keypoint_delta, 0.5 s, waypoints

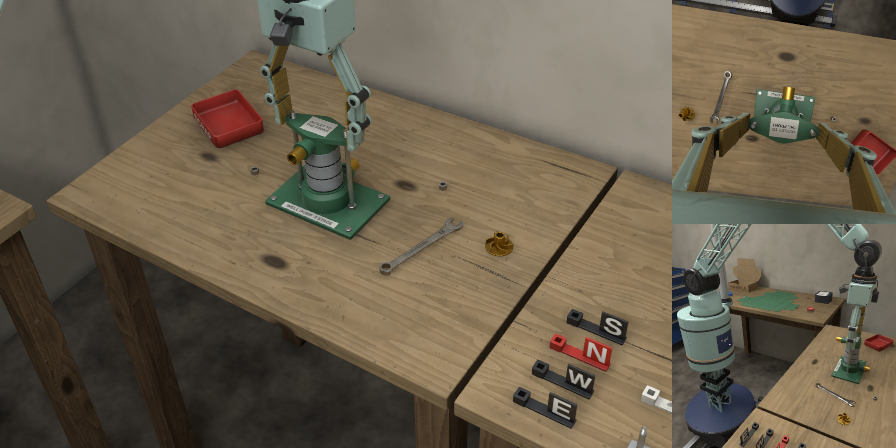R -93 836 1184, 0 100 0, -81 0 58, 129. Camera 997, -5 66 75, 100 8 0

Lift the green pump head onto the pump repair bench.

R489445498490501507509501493
